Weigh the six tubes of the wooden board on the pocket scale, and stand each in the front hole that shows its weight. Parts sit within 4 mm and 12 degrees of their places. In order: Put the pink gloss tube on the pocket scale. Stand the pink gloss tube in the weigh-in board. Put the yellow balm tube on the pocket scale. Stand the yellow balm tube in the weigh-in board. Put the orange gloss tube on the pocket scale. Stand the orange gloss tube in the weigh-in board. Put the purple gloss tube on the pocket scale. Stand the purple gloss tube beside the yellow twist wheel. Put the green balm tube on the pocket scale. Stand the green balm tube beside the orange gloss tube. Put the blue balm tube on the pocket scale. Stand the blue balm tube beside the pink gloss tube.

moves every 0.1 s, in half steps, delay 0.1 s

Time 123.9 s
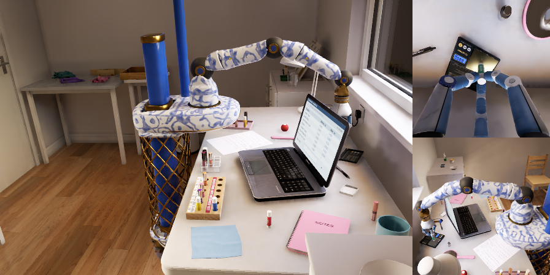C521 R642647620500600500561500580010t500487645i512507646m489506646e571550640

R500510500t500507497i487494493m513494493
R500506500t500502499i495498498m505498498
Rt500499500i501500500m499500500
Rt500499500i501501500m499501500
Rt500498500i501501500m499501500
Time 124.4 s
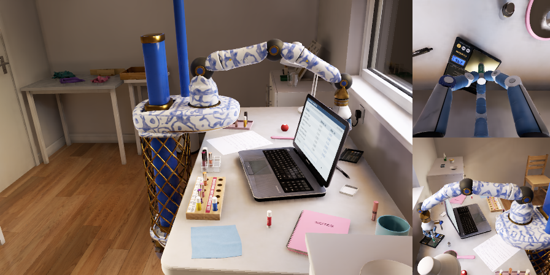C521 R642650620500600500561500580012t500486646i513507647m488507647e571552640

Rt500498500i502501500m498501500
Rt500494500i505503500m494504500
Rt500493501i507504500m493504500
Ri505503500
Ri503502500
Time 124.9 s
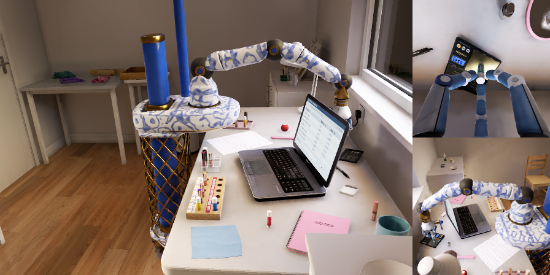C521 R642650620500600500561500580024t500480646i517510647m483510647e571552640

Rt500498500
hold
hold
hold
hold
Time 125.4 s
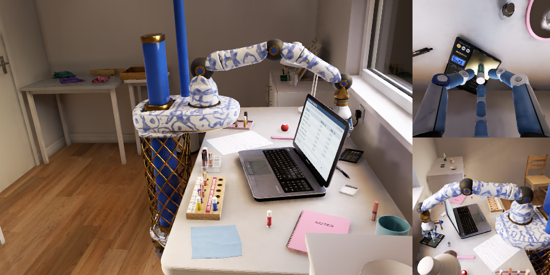C521 R642650620500600500561500580031t500477646i520512647m480511647e571552640

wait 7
Rt500505500i496497500m505497500
hold
Rt500505500i496497500m505497500
Rt500505500i495498500m505497500
Rt500505500i495498500m505497500
Rt500505500i495498500m505497500
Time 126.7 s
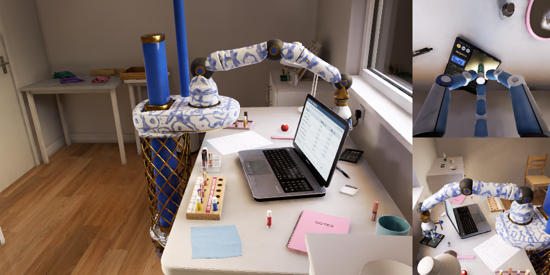C521 R642650620500600500561500580020t500482647i516509647m485508647e571552640

Rt500505500i495497500m506497499
Rt500502499i497498498m504498498
Rt500507496i490494494m510494494
Rt500511494i485491490m516491490
R498488502t500513493i483491489m517491489
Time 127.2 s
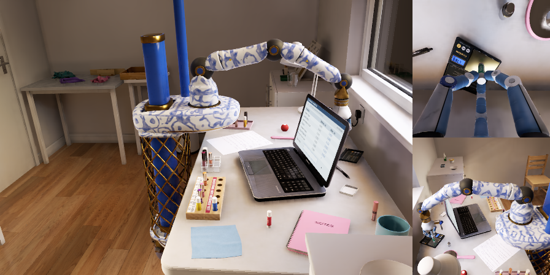C521 R642650620500600500561500580012t500486647i513507647m488506647e571552640

R498468502t500512494i484491490
R500452518
R499446546
R499452576i484492491
R494472596e493462560
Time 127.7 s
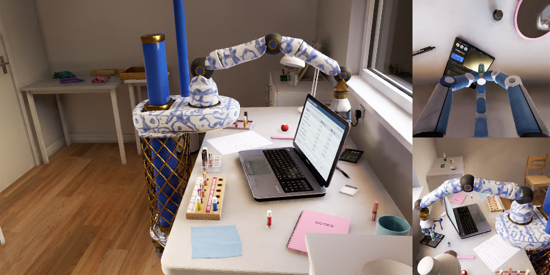C521 R642641625500600500561500580010t500487646i512506646m489506646e569544643

R478486600
R454490593
R431488577
R413488558
R403488544
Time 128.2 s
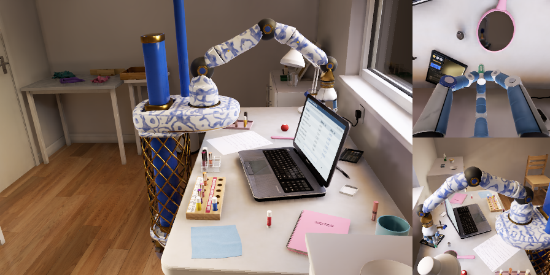C521 R632636649500600499561500580010t500487646i512507646m489506646e564529658

R397488536502500502500
R394488524
R394488510
R394488492
R399490470
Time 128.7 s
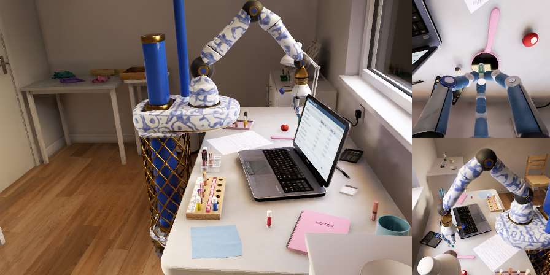C521 R604633658501600500561500579010t500487646i512507646m489506646e548510662

R407492448
R417492430
R423494421
R428494419e465480465
R428494419
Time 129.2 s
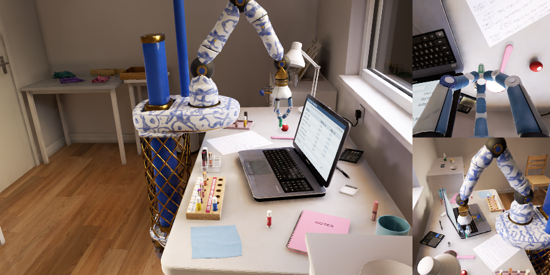C521 R579630643501600500561500579010t500487646i512507646m489506646e535499653

R428496419
R425496421
R425498421
R423498423
R423498423
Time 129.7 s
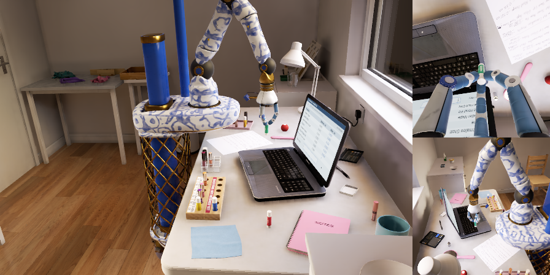C521 R559629621500600500561500579010t500487646i512507646m489506646e525495642

R423500423
R421500424
R421500424
R421500425t500512494m515492491
R421500424
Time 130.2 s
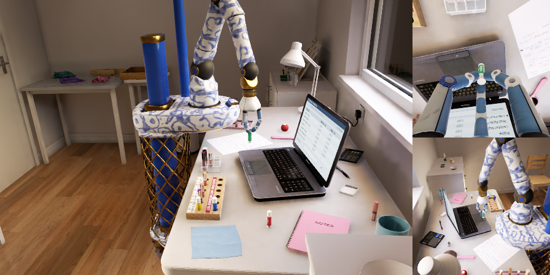C521 R538629600501600500561499579010t500487646i512507646m489506646e515494632

R423500425
R423500423
R423498423
R421500424
R421500426e477516460
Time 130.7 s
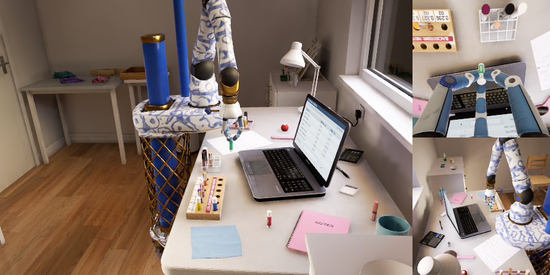C521 R516629579501600500561499579010t500487646i512507646m489506646e506496620

R423508427500500502500
R425518427
R437538437
R457560457
R474566476
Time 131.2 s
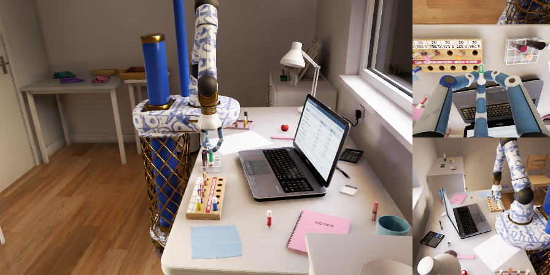C521 R496634560500600501561499580010t500487646i512507646m489506646e499504605

R490554490
R500532500
R502512502
hold
hold
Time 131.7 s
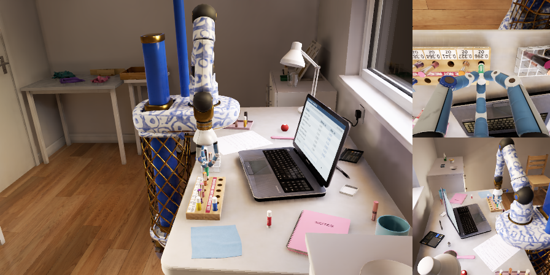C521 R492645556500600500561500579010t500487646i512507646m489506646e497512596

hold
hold
R500502500i483493491
R500506500
R500508500
R500508500
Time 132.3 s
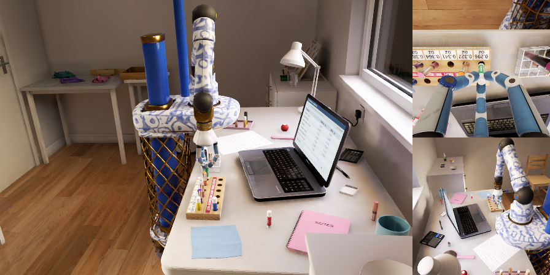C521 R492646556500600500561500579010t500487646i512507646m489506646e497512596

R500510500
R500514500
hold
hold
hold
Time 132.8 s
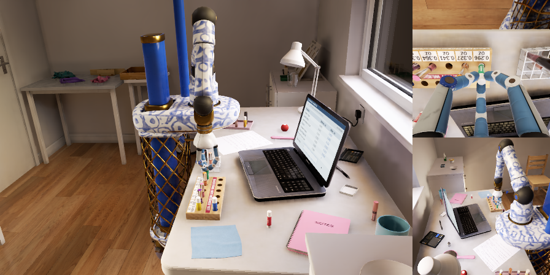C521 R492649556500600500561500579010t500487646i512508646m489506646e496514594

R500508502
R500516500
R500516500i484491491m516492491
R500514500t500509495i488493493m512494493
Rt500503499i496498498m504498498
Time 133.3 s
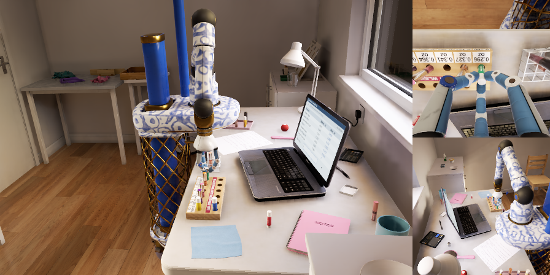C521 R492652557500600500561500579010t500487646i512507646m489506647e496516593

Rt500499500i500501500m499500500
Rt500498500i501501500m499500500
Rt500498500i501501500m499501500
Rt500498500i502501500m499501500
Rt500495500i505503500m495503499
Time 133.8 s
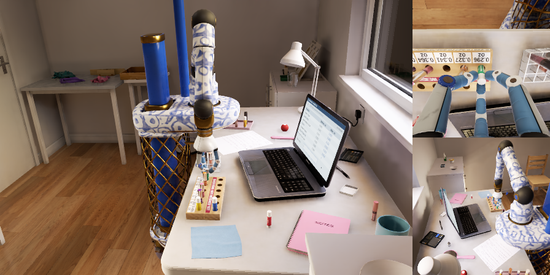C521 R492652556500600500561500579015t500485646i514509647m487507647e496516592

Rt500495500i505502500m495503499
Rt500496500i503501500
Rm498502500
R500496500
R500478500t500499500
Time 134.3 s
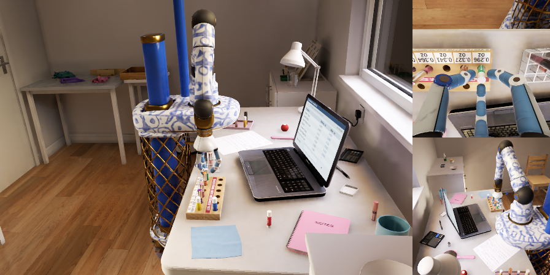C521 R492652556500600500561500579026t500479646i518511647m482510646e496516592

R500458496t500498500i502501500m498501500
R502448476
R505450448
R507470422e514514488
R510492408
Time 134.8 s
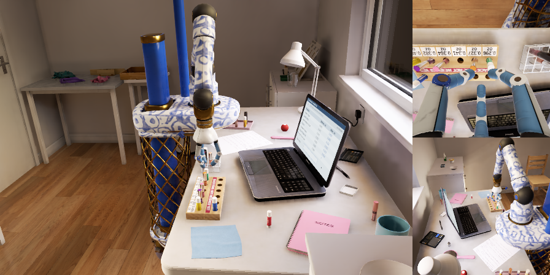C521 R493641548500600500561500579029t500478646i520512647m480511646e497511596

R512502400
R510502400
R510502400
R512504400
R512506404
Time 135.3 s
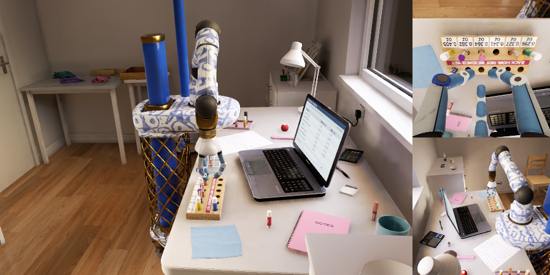C521 R496641521500600501561499580030t500478646i520512647m480511646e499525586

R510506412
R505510432
R505514454
R502510476
hold
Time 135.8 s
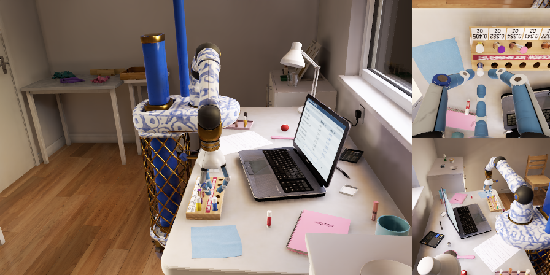C521 R498643503500600501560499580030t500478646i520512647m480511646e498544576

hold
hold
R506516498
R508534498
R506538498
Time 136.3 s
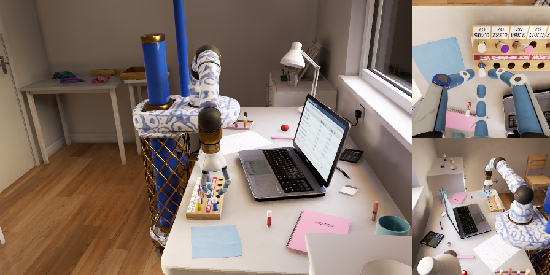C521 R499646502500600500561499580030t500478646i520512647m480511646e498546576

R502534500
R500520500
hold
hold
Rt500502500i497498500m502499500
Rt500504500i495497500m503498500
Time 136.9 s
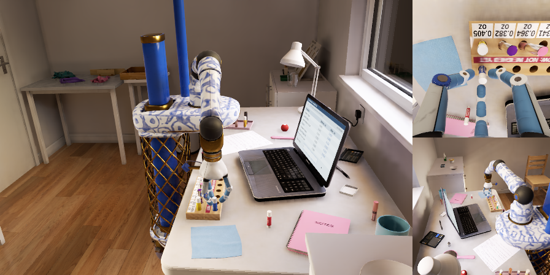C521 R499652502500600500561500580030t500478646i520512647m480511646e499551574

Rm503498500
Rt500504500i495497499m504498500
Rt500504500i495497499m504498500
Rt500504500i496497500
Rt500504500i496498500m504498500
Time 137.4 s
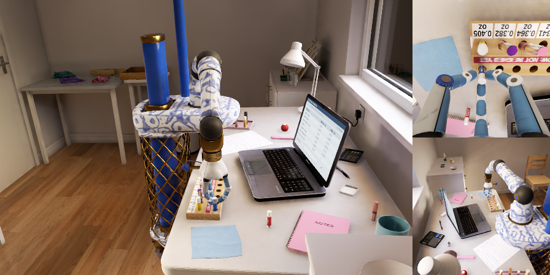C521 R499652502500600500561500580018t500483646i514508646m484509646e499551574

Rt500504500i496498500m504498500
Rt500501500i499500500m500499500
Rt500504498i493496497m506496497
Rt500509495i488493492m512493493
Rt500512493i484490489m517491490
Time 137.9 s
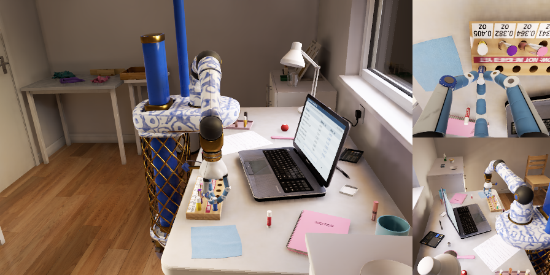C521 R499652502500600500561500580012t500486646i511506647m486508647e499551574

R500496500i485491490
R500480502
R500458502
R502434504m515491491
R506416510t500511495
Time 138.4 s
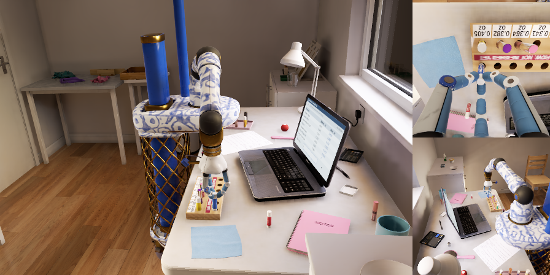C521 R499646502500600500561500580010t500487645i510506646m487507646e499548575

R517418534e521422534
R533434563e531410547
R544458581e529412555
R548480591
R550494595
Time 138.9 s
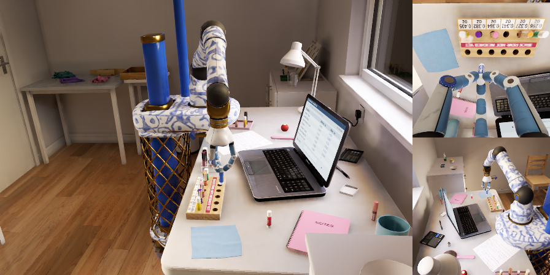C521 R507629517500600499561500580010t500487646i510506646m487507646e504526586

R550500597
R552500597
R552500597
R550500597
R550500597t500511494i487492491
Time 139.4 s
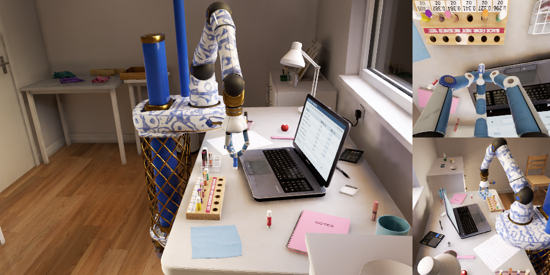C521 R521628544500600499561500579010t500487646i510506646m487507646e510510601

R550500595
R550500595
R550500595
R550500595
R550500595
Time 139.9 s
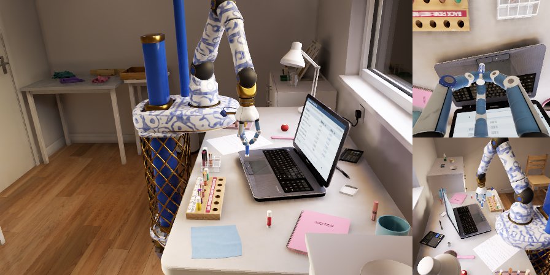C521 R534628570500600500561501579010t500487646i510506645m487507646e516501615

R550500593
R550500595e521486552
R550500595e521488552
R550500595
R550500593i488491492m516492490
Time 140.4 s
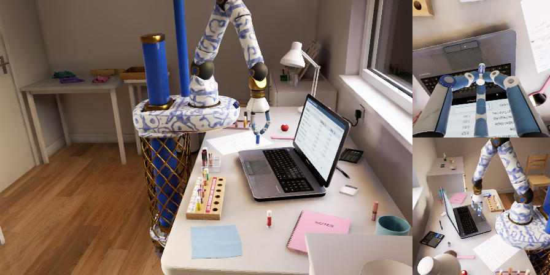C521 R548628596499600500561501579010t500487646i510506645m487507646e521497630

R552500593500500498500
R554500595
R554500591
R556502589i486493492m514491491
R560504587
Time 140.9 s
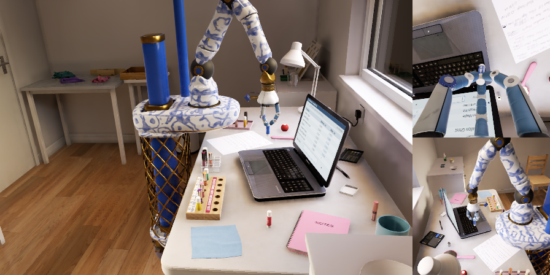C521 R563629622500600499561501579010t500487646i511505645m488508645e526496643

R564504585
R568504583
R570504581
R573504579
R577504573e539526543
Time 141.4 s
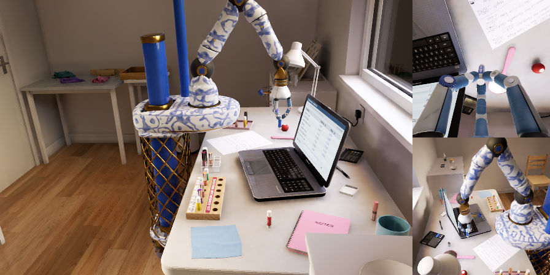C521 R581630645499600499561501579010t500487646i510505646m488507645e535499654

R585506560
R593508546
R600510522
R604510502
R606510484
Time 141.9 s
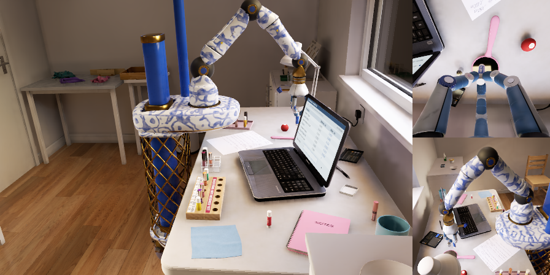C521 R606632658499600500561501579010t500487646i510505646m488507645e548510663

R605512470
R599512458
R595510450
R583510434
R568510417
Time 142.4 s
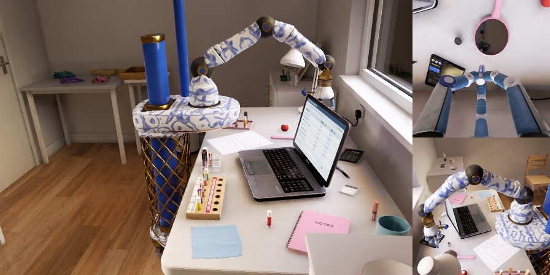C521 R634635649499600500561501580010t500487646i510505646m488507645e563529658

R542510401t500512494m513490492
R518512394
R506522404
R501534424
R501540454
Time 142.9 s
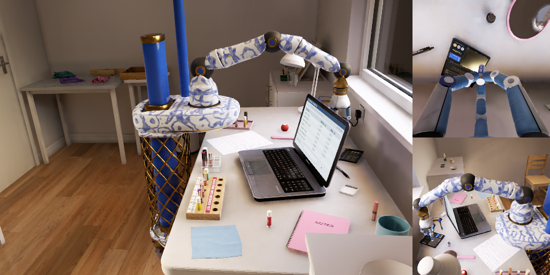C521 R642640624500600501561500580010t500487646i510505646m487507646e569544643

R500536482
R498522496
R500506500
hold
hold
R500508500
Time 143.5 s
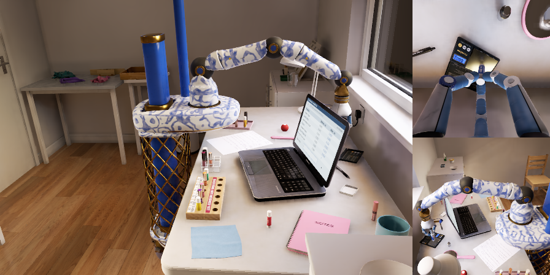C521 R642646620500600500561500580010t500487646i510505646m487507646e570549640

R500516500
R500516500
R500510500t500509496i490494495m511493494
R500504500t500503498i497498498m504498498
Rt500499500i501500500m499500500
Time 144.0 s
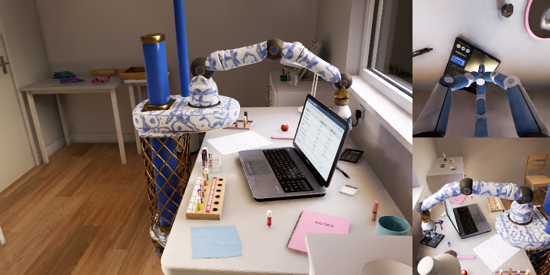C521 R642649620500600500561500580010t500487646i510505646m487507646e571551640

Rt500499500i501501500m499500500
Rt500498500i501501500m499501500
Rt500498500i502501500m498501500
Rt500494500i507504500m495503500
Rt500493500i508505500m494504500
